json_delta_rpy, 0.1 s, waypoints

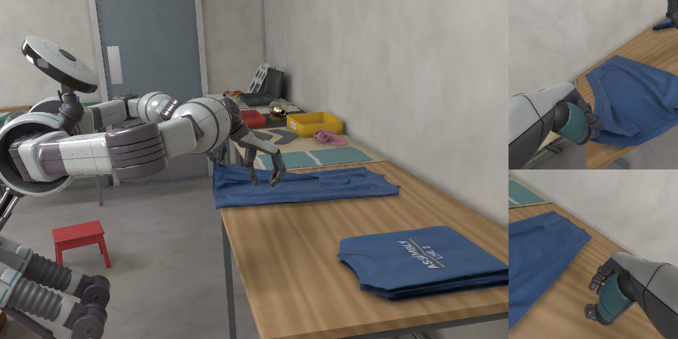R 756 -201 131, 0 1 -100, 100 -8 0, 30, tips 21 32 153, 30 83 155, 6 83 154. L 658 209 101, 17 -2 -99, -98 7 -17, 0, tips 21 -51 153, 31 -61 154, 8 -60 154. Base. Camera 446 -1665 608, 18 94 -28, 98 -20 -5

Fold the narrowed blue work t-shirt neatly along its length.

{"right": {"position": {"x": -0.2, "y": 0.5, "z": 0.2}, "rotation": {"roll": -0.2, "pitch": 0.1, "yaw": 0.1}, "thumb": {"thumb_x": -0.5, "thumb_y": -0.6, "thumb_z": 0.0}, "index": {"index_x": 0.0, "index_y": 0.1, "index_z": 0.0}, "middle": {"middle_x": 0.0, "middle_y": 0.1, "middle_z": 0.0}}, "left": {"position": {"x": 1.5, "y": 8.5, "z": 0.0}, "thumb": {"thumb_x": 5.5, "thumb_y": -35.0, "thumb_z": -17.1}, "index": {"index_x": -3.2, "index_y": 24.5, "index_z": -12.3}, "middle": {"middle_x": -1.8, "middle_y": 11.5, "middle_z": -6.4}}, "base": {"forward": 0.9, "left": 0.0, "turn_left": 0.0}}
